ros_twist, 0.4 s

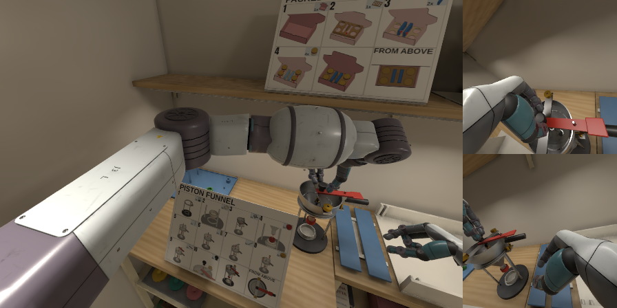R 518 -445 175, 27 71 -65, 93 -36 0, 10, tips 21 37 153, 23 80 154, 8 54 93. L 648 -257 285, 1 0 -100, -90 -44 -1, 29, tips 21 -33 153, 30 -82 154, 6 -83 154. Base. Camera 138 10 696, 85 9 -52, 10 -99 0

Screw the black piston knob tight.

right_twist: {linear: {x: 0.000, y: 0.000, z: 0.000}, angular: {x: 0.00, y: 0.00, z: 0.00}}
right_gripper: {position: 0.010}
right_thumb: {thumb_x: 0.000, thumb_y: 0.000, thumb_z: 0.000}
right_index: {index_x: 0.000, index_y: 0.000, index_z: 0.000}
right_middle: {middle_x: 0.000, middle_y: 0.000, middle_z: 0.000}
left_twist: {linear: {x: 0.000, y: 0.000, z: 0.000}, angular: {x: 0.00, y: 0.00, z: 0.00}}
left_gripper: {position: 0.016}
left_thumb: {thumb_x: 0.001, thumb_y: -0.016, thumb_z: 0.000}
left_index: {index_x: 0.000, index_y: 0.019, index_z: 0.000}
left_middle: {middle_x: 0.000, middle_y: 0.018, middle_z: 0.000}
cmd_vel: {linear: {x: 0.000, y: 0.000}, angular: {z: 0.000}}
